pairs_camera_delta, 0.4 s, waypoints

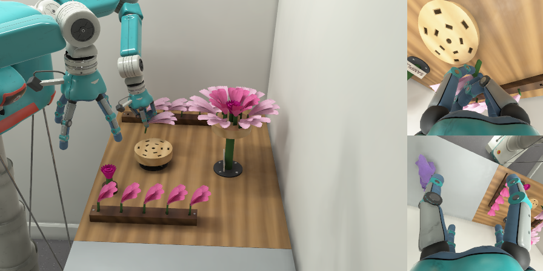R -234 -17 971, -4 85 52, 43 -45 78, 126, tips 0 -73 123, 72 0 123, 0 72 123, -72 0 123. L -196 -43 1655, 18 83 52, -98 21 0, 0, tips 0 -23 80, 9 0 123, 0 6 96, -10 0 123. Base. Camera 946, 4 -85 -52

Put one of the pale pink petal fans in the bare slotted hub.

R: position x=+1 y=+1 z=+0 thumb thumb_x=+0 thumb_y=+0 thumb_z=+0 index index_x=+0 index_y=+0 index_z=+0 middle middle_x=+0 middle_y=+0 middle_z=+0 ring ring_x=+0 ring_y=+0 ring_z=+0 | L: position x=+65 y=+33 z=-55 rotation rx=+0.9 ry=+10.0 rz=-4.9 thumb thumb_x=+0 thumb_y=+0 thumb_z=+5 index index_x=-12 index_y=+0 index_z=-6 middle middle_x=+0 middle_y=+8 middle_z=-12 ring ring_x=+12 ring_y=+0 ring_z=-6 | base forward=+0 left=+0 turn_left=+0.0
